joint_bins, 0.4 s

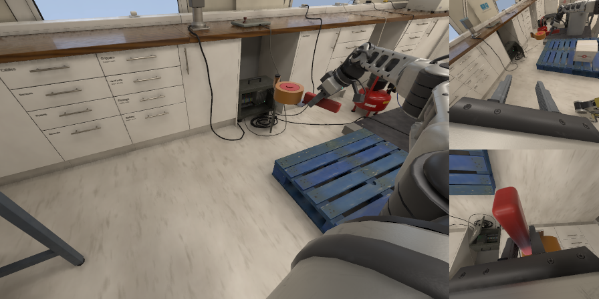R joints 82 81 -89 38 -63 65 129, 417 -720 86, 50 2 -87, -3 100 0, 22. L joints 80 54 -48 108 113 -60 134, 460 97 351, 30 -86 -42, -89 -10 -45, 50. Torso joints 325. Base. Head -38 41. Camera 107 -52 426, 59 -46 -66, -62 -79 0

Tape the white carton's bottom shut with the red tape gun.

128 128 128 128 128 128 128 0 128 128 128 127 128 128 128 115 128 35 132 109 128 128
